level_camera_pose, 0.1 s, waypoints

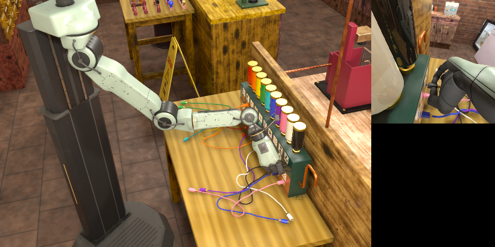R 322 1200 1217, 44 89 12, 4 12 -99, 2, tips 20 41 127, 26 69 130, 8 54 76, -14 52 67. Base. Camera 1331, -4 61 79, 100 6 0
R580800554544589512504512401002t500500500i500500500m500500500r500500500 B500500500

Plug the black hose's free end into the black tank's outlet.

R583800555546588513504512401000t504519490i502482489r500500499
